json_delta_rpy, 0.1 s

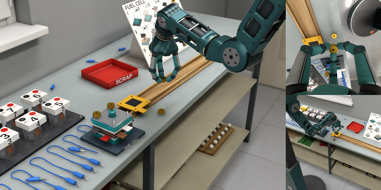R 522 -109 137, -3 3 -100, -76 65 5, 19, tips 0 -18 151, 16 9 151, -15 9 151. Base. Camera -171 933 744, 53 -70 -48, -80 -60 0

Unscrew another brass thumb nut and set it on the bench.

{"arm": {"position": {"x": -0.1, "y": -11.9, "z": -10.4}, "rotation": {"roll": -0.1, "pitch": -0.2, "yaw": -2.4}, "grip": 0.02, "thumb": {"thumb_x": 0.0, "thumb_y": 2.8, "thumb_z": -1.4}, "index": {"index_x": -2.0, "index_y": -2.0, "index_z": -1.1}, "middle": {"middle_x": 2.5, "middle_y": -1.5, "middle_z": -1.9}}}
